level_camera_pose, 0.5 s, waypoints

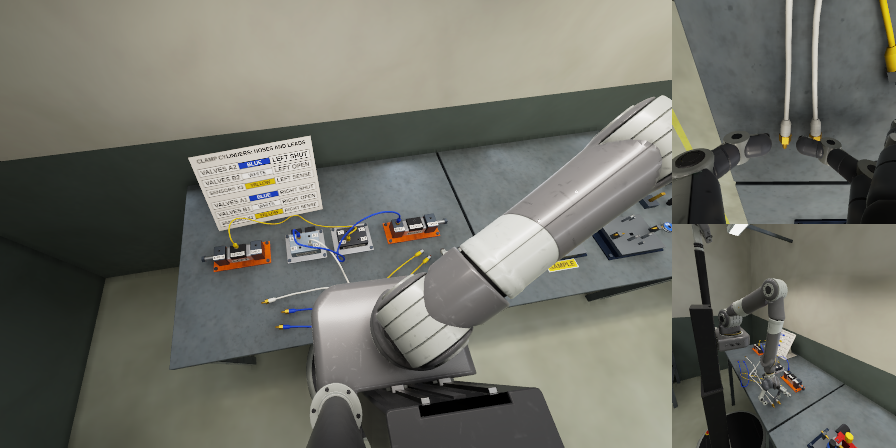R 441 949 266, 16 99 3, -12 -1 99, 27, tips 0 -26 158, 30 125 157, 0 24 160, -30 121 160. Base. Head -7 62. Camera 979, 0 88 47, 100 0 0
R610737317516599503488499599027t500500500i500500500m500500500r500500500 B500500500 E500500

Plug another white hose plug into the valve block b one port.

R610742315516599504487498599027r500503497 E499500
